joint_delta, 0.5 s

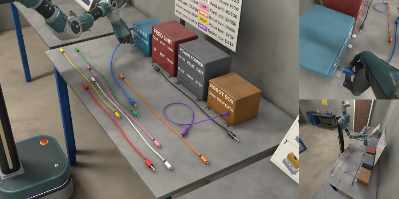R joints 35 1 -38 65 -7 -91 133, 628 -47 40, 37 24 -90, -2 -96 -26, 4, tips 18 33 106, 18 59 108, 6 45 63, -10 44 55, -22 42 51. Torso joints 808. Base. Camera -222 -1772 989, 40 72 -57, 87 -49 0

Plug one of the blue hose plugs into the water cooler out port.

R528482509450509498492496t503522485i505477483m500500500r500500500l501499501 B500500500
